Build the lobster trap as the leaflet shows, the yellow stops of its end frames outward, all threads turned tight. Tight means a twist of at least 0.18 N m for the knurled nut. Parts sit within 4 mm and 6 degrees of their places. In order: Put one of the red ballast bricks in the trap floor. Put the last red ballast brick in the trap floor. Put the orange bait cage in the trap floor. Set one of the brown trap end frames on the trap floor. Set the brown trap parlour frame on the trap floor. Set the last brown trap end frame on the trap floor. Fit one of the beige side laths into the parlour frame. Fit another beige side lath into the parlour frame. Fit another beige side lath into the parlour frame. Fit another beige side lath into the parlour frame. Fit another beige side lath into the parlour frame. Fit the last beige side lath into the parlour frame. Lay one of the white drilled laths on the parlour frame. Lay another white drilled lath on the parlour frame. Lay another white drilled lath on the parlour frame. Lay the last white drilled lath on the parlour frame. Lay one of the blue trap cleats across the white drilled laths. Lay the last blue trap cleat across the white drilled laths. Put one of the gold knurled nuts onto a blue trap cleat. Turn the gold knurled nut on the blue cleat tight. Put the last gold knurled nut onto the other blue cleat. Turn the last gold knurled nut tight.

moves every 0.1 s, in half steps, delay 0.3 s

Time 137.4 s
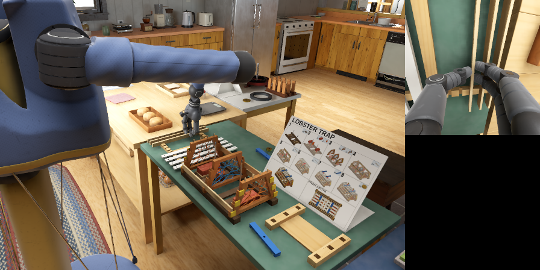C527 R487690629487598518445478581001t500488676i515512678m485512678e530570519

R498484498
R501468494
R503452473498494498500e522464466
R503444449498486498500e530452452
R507430424498472498500
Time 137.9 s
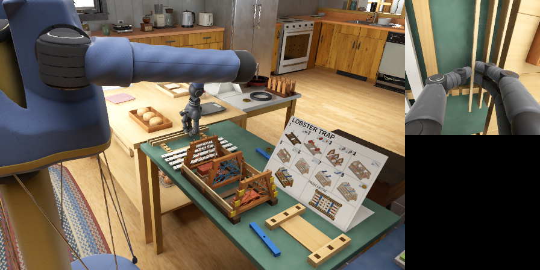C527 R487688628488598518445478581001t500488676i515512678m485511678e530569518

R510422409498460498500
R511418403495454497500
R511418403495454497500e532422419
R511418403495454497500e526420418
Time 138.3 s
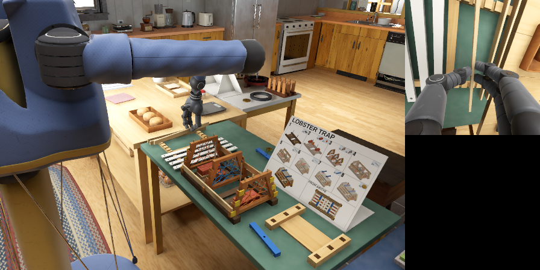C527 R488677618487598516437479575001t500488676i515512678m485511678e535558510

R509418403494454499500e522420417
R509420403494452499500e516426418
R511420403493452497500e512426419
R510434395495450497500e510432409
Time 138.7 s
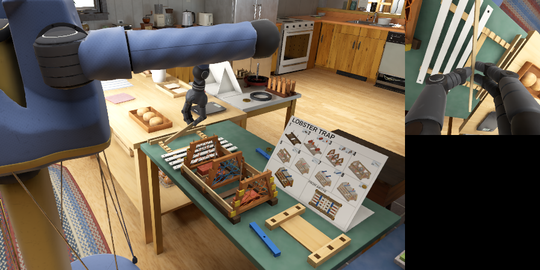C527 R492658594486599510413483547001t500488676i515512678m485511678e541541495

R511450388495446497500
R513474380497444494500
R512492376497442494500
R512500372497440496500e505480391
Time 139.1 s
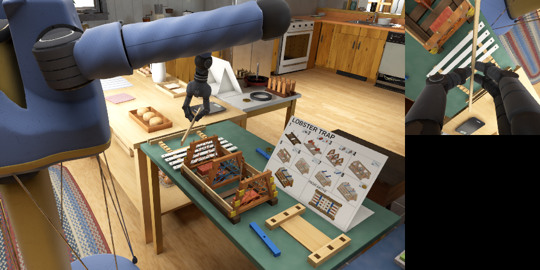C527 R494643572486599503402486514001t500488676i515512678m485511678e543524480

R512502372497440496500e502480386
R512506374499442494500e499490382
R511516378499446494500e499506380
R511544390497466496500e503534390
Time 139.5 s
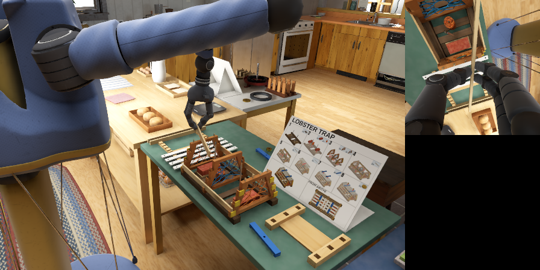C527 R497641549490599498403489478001t500488676i515512678m485511678e544516460

R508572407e507560401
R506586434e508572430
R503582461e508568452
R499572484e507562472
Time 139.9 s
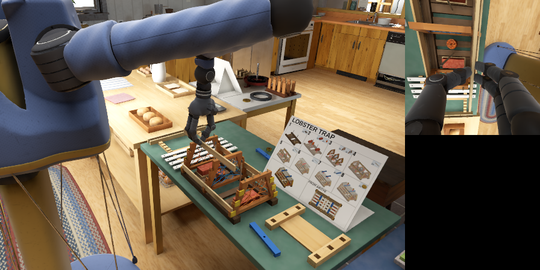C527 R500645523494600496417493445001t500488676i515512678m485511678e544515440

R495556495e505552483
R496532501
hold
hold
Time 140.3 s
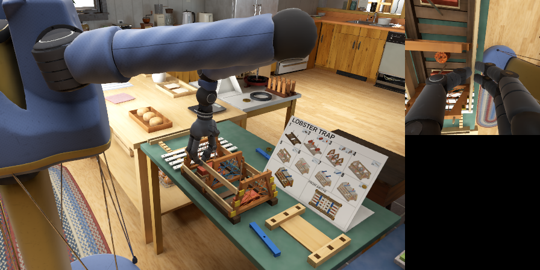C527 R502664513494600495417492445001t500488676i515512678m485511678e546528433

hold
hold
hold
hold
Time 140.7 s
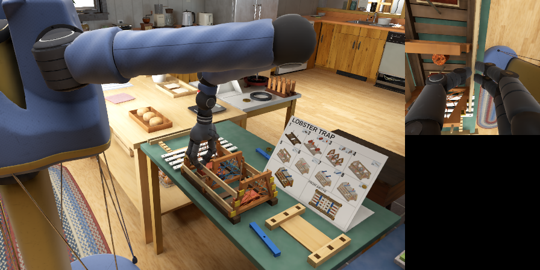C527 R502667513494600495417492445001t500488676i515512678m485511678e547531434

R496498503
R495498505
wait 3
R501506504
R503514506498500498500
